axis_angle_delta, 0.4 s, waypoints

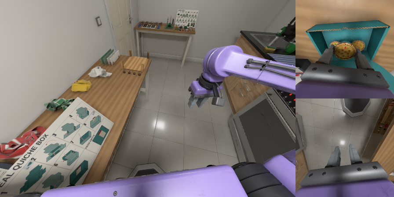R 360 -249 329, -1 0 -100, -1 100 0, 30. L -189 599 115, 11 21 -97, -90 44 0, 65. Base. Camera 125 -8 692, 62 -7 -78, -11 -99 0

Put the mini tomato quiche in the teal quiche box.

right position: 0.1 -0.1 0.0
left position: -0.2 0.3 -0.7; rotation: 0.07 0.06 1.00 3.2; gripper: 6.4
base: 0.0 0.0 0.0
